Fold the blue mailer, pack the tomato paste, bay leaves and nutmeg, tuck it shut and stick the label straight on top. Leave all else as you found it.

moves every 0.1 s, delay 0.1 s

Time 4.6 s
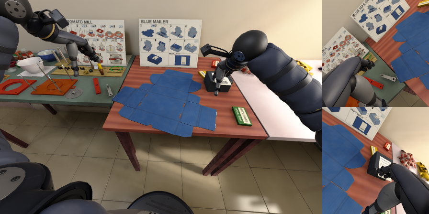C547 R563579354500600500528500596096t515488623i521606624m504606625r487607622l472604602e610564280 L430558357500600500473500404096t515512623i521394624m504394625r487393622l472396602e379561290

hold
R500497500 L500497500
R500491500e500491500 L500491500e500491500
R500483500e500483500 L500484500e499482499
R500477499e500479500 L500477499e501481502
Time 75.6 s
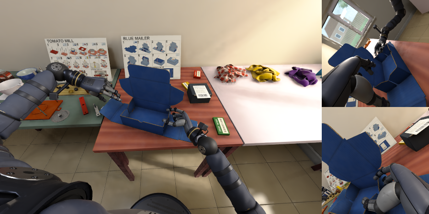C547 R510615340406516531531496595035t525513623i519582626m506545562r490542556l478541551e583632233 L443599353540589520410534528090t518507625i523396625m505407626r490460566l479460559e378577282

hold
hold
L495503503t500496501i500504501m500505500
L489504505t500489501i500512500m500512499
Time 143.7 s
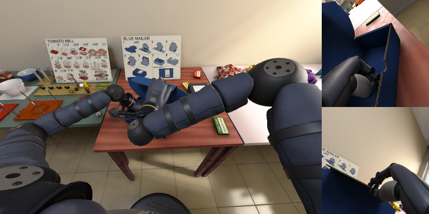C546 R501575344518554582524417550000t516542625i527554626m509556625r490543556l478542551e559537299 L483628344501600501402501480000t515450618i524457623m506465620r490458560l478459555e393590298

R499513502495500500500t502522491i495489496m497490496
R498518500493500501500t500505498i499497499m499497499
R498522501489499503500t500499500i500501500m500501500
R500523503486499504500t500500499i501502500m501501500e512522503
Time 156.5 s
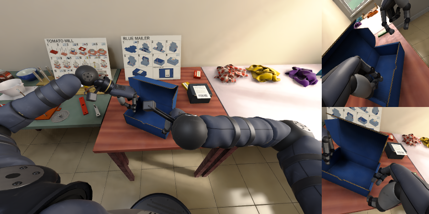C547 R507599314469594514542500591034t515522624i523572626m506571625r490540566l479539559e592576289 L468604342515599495404513476000t513452618i526449626m502453628r490458560l478459555e381574288

R467505517493500484500e450457520 L472496509484497495500m498500500
R468505516493500485500e451457514 L472496509484497495500i499502500
R469505515493500486500e451462508 L472496509485497495500e501505501
R475504512495500489500e458478503 L477497507487498496500m499500499e502503503
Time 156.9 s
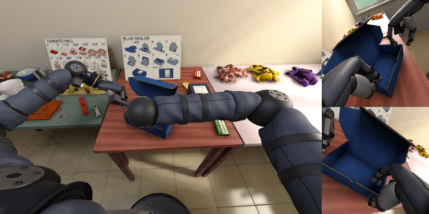C547 R493601321493600503542500591034t515522624i523572626m506571625r490540566l479539559e570556298 L456601345524593473406514468000t513452618i525450626m502454628r490458560l478459555e380572287

R487501506498500494500 L488498504493499498500
R498501501
L502500499
hold
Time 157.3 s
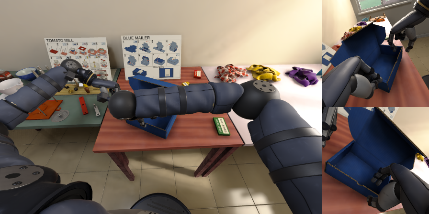C547 R489602323501600500542500591034t515522624i523572626m506571625r490540566l479539559e558550299 L451600346527590465407514465000t513452618i524450626m502453627r490458560l478459555e380573288

hold
hold
R500499499
R500499498 L500500500
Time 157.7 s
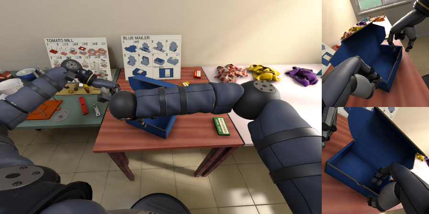C547 R489602323501600500542500591034t515522624i523572626m506571625r490540566l479539559e558551299 L451600346527590465407514465000t513452618i524450625m502453627r490458560l478459555e381573288

hold
hold
hold
Lm499501499
R500501505t500504500i500493499m500495500 L497499505498498499500t496504500i501496501m499499500
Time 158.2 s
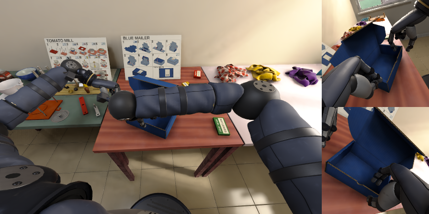C547 R488602322501600500542500591034t515522624i523572626m506571625r490540566l479539559e558551299 L451600346527590465407514465000t513452618i524451625m502453627r490458560l478459555e380573288

R500504515 L489497515494495496500t496515502i501489501m499491501r500500502l500500501
R501509526i500494500 L483496525490492493500t496529503i501476502m499478502l501502503
R501514535500499500500t500504500i500496500m500495500 L480495529489490492500t496532502i500475500m499473501l500501504
R501520534i500496500 L479495530488489492500t500523501i499483499m501479499r500500502l501501503
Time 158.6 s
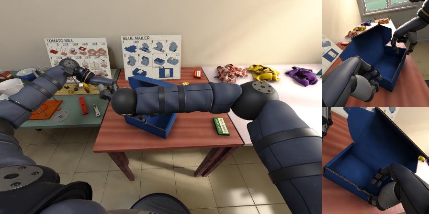C547 R488604329501600500542500591025t515526624i523565625m506567625r490540566l479539559e558552299 L447599352535585460411516458007t510465620i525441627m501445628r490458562l479460556e383575291

R500527526t500504500i500495500m500495500 L480495529488489492500t502511501i499490498m502488498l500500502
R500532517t500504500i500496500m500495500e498532498 L485497529488489492500r500500502
R501531509t500504500i500495500m500495500e499539497 L491499529488489493500t502500502m502497499
R501528504t500504500i500495500m500495500e501529496 L499502528489489493500t502499501m502498499r500501501
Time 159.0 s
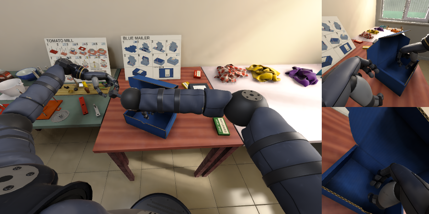C547 R489617341501600499541500591014t515530624i523559625m506560625r490540566l479539559e557565299 L439597367554569452423517438050t511487622i524421625m503423627r490458564l479461559e391579300

R501522503t500504500i500495500m500495500e500519497 L507505527489489492500t502499501m502499499
R500516501t500504500i500495500m500495500e500516497 L512507527488489492500m502499500r500501501
R500513500t500504500i500495500m500495500e500515497 L517509527488490492500m501499500
R500510500t499504500i500496500m500495500e500512497 L521509527489489493500t501500501
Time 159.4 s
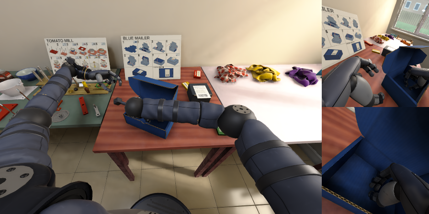C547 R489625342501600500541500591005t516535624i524554626m506555625r490540566l479539559e556571298 L442598377568554451435514425050t513486623i524420625m505422626r490459565l479461559e398581306

R501509500t499504500m500497500 L522510526489487493500
R500510499t500505500 L523510524489487493500
R501514500t500505500e500511497 L526511523489487492500t501499500i499500500m501500499
R502516501t500502500e499512497 L531511518490490493500
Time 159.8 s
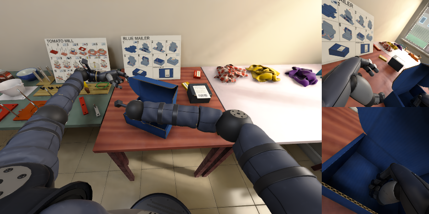C547 R488628343500600501541499591000t515539624i524551626m506551625r490540566l479539559e556574297 L452601389582538456451506413051t514486624i524420625m505421626r490460566l479461559e407584312

Rt502510496i499494497m500495497r500500499l500500499e500511497 L534508507493495495500
Rt503521490i497489495m499489494r500500497l500500497 L531505498496499497500
Rt505530485i496486493m499486491l501500497 L524503493
Rr500500497 L516502494
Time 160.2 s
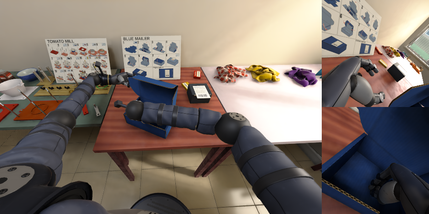C546 R488628343499600500541500591000t514541623i523548624m506549624r490540565l478539558e555577297 L466604393588526460459500409050t515485624i523420625m506421625r490460566l479461559e410590312

R504515503m499488493r500500497l501501498 L507502499
Rt506527487l500500498
Rr500500497l500500498
Ri500487494r500500497l500500498
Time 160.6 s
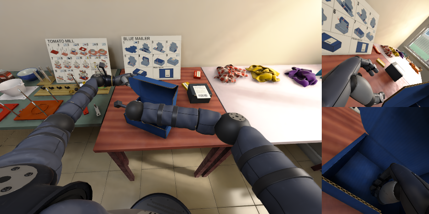C546 R487628343499600501541500591000t513542623i519548624m506548624r491540561l479540555e556577297 L470603390588526460459500409050t515485624i523420625m506421625r490460566l479461559e409592310

Rl500501498
Rr499501498l500501498
Rr499501498l500501498 L501503504
L501504506
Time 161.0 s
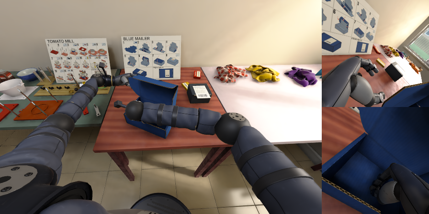C546 R488628343499600501541500591000t513542623i520548624m507548624r490540558l479541553e555577297 L470603390588526460459500409050t515485624i523420625m506421625r490460566l479461559e409592310

Rr500501499l500501499
hold
Rr500502499
hold
L500502501
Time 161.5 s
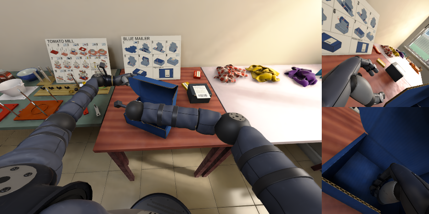C546 R488628343499600501541500591000t513542623i520548624m507548624r490542556l478542551e556577297 L471604391588526460459500409050t515485624i523420625m506421625r490460566l479461559e410592310

L499502494
L496502489499501500500
L493503488e484500488
L492502489
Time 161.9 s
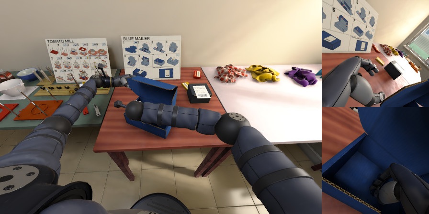C546 R488628343499600501541500591000t513542623i520548624m507548624r490543556l478542551e556577297 L469604387588526460458500409049t515485624i523420625m506421625r490460566l479461559e407593308

L492499488
L494496486t501502501
L497493485t502503501
L501490484t502505501
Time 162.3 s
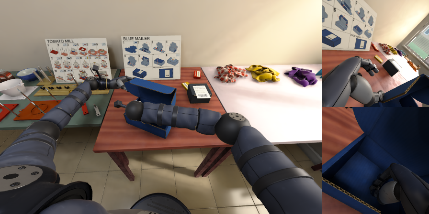C546 R488628342499600501541500591000t513542623i520548624m507548624r490543556l478542551e556577297 L466602380588526460458500409046t514481624i523420625m506421625r490460566l479461559e400593301

L507489484t502507500
L512490486t503508500
L516494490t503509500
L520497494
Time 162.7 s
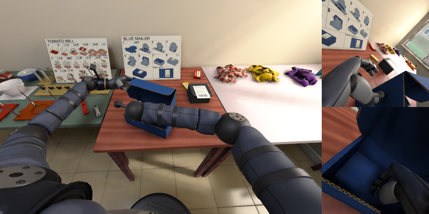C546 R488628343500600501541500591000t513542623i520548624m507548624r490543556l478542551e556577297 L470597373588526460458500409049t514485624i523420625m506421625r490460566l479461559e393591296

L522498497t503506501
L522499501
L521500505t502501501e506500507
L519501506t502499500
